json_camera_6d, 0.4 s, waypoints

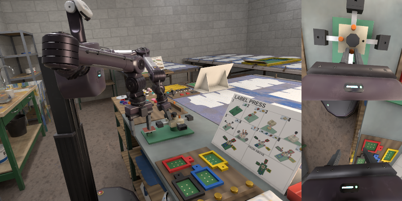R -41 129 835, 9 95 29, 81 -24 53, 70. L 117 111 1212, 35 87 36, 31 26 -92, 16. Base. Camera 575, -9 -95 -29
{"right": {"position": [-0.041, 0.129, 0.835], "rotation": [-0.572, -0.191, 0.798, 0.815, -0.241, 0.527], "gripper": 0.070}, "left": {"position": [0.117, 0.111, 1.212], "rotation": [0.885, -0.430, 0.179, 0.310, 0.257, -0.916], "gripper": 0.016}, "base": [0.000, 0.000, 0.000]}

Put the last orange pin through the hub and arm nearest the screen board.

{"right": {"position": [-0.041, 0.130, 0.835], "rotation": [-0.572, -0.191, 0.798, 0.815, -0.240, 0.527], "gripper": 0.070}, "left": {"position": [0.116, 0.105, 1.210], "rotation": [0.885, -0.429, 0.180, 0.310, 0.257, -0.915], "gripper": 0.024}, "base": [0.000, 0.000, 0.000]}
